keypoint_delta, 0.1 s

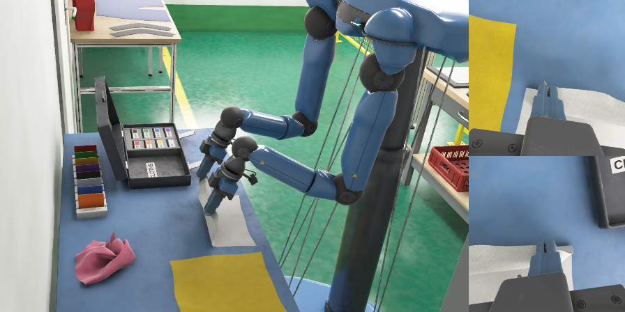R -31 980 1569, -39 92 -9, -22 0 97, 2. L 4 980 1374, -39 92 -9, -23 0 97, 2. Base. Camera 1102, 4 50 87, 100 -8 0

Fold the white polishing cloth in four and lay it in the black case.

R533505506485493500487493492 L532504505488494493486494502 B500500500
